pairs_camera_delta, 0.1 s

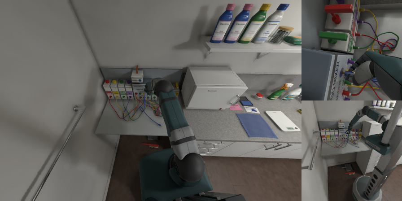R -57 -103 1093, -59 -18 79, 57 60 56, 2, tips 16 36 124, 16 61 125, 7 45 63. Base. Head -10 49. Camera 1790, 0 -65 -76

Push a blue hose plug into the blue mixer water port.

position x=+0 y=-2 z=+1 rotation rx=+0.0 ry=+0.0 rz=+0.0 grip=-2 thumb thumb_x=+5 thumb_y=+26 thumb_z=-12 index index_x=+5 index_y=-26 index_z=-12 middle middle_x=+0 middle_y=+0 middle_z=+0 | base forward=+0 left=+0 turn_left=+0.0
